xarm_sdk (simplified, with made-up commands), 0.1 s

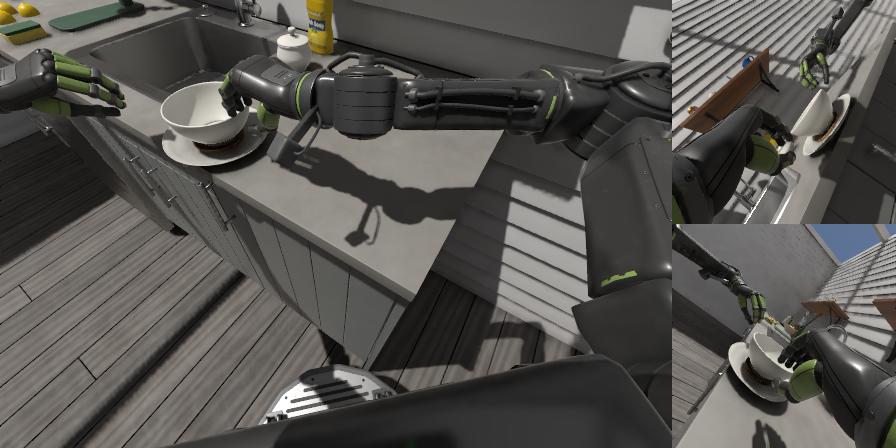R 504 59 93, 47 42 -78, 53 57 63, 24, tips 15 28 123, 21 67 125, 4 67 125, -12 66 122, -27 68 109. L 609 290 81, 35 -70 -62, 14 69 -71, 15, tips 15 -32 124, 24 -61 126, 6 -62 125, -10 -40 66, -21 -39 60. Camera 95 -11 340, 58 -11 -80, -18 -98 0
right.set_servo_cartesian([503.6, 58.9, 92.6, 141.0, 2.6, 135.2])
right.set_gripper_position(208)
right.move_thumb(15.4, 28.5, 123.4)
right.move_index(20.9, 66.7, 124.7)
right.move_middle(3.8, 67.3, 125.0)
right.move_ring(-12.4, 66.1, 121.7)
right.move_little(-27.3, 68.3, 109.0)
left.set_servo_cartesian([608.5, 289.6, 80.7, -131.2, 19.9, -170.4])
left.set_gripper_position(131)
left.move_thumb(15.5, -31.8, 124.5)
left.move_index(23.9, -61.4, 125.7)
left.move_middle(5.9, -61.8, 125.2)
left.move_ring(-9.8, -40.4, 66.1)
left.move_little(-21.4, -39.2, 59.7)

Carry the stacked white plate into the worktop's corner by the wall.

right.set_servo_cartesian([507.8, 36.4, 75.1, 138.2, 7.0, 139.0])
right.set_gripper_position(185)
right.move_thumb(15.4, 29.4, 124.4)
right.move_index(20.9, 64.3, 125.7)
right.move_middle(3.8, 63.2, 125.2)
right.move_ring(-12.4, 62.8, 121.7)
right.move_little(-27.3, 64.7, 109.0)
left.set_servo_cartesian([607.3, 282.2, 72.0, -131.2, 19.9, -170.4])
left.set_gripper_position(134)
left.move_thumb(15.5, -31.6, 124.5)
left.move_index(24.0, -61.6, 125.7)
left.move_middle(5.9, -62.0, 125.3)
left.move_ring(-9.8, -40.4, 66.2)
left.move_little(-21.1, -39.3, 59.8)
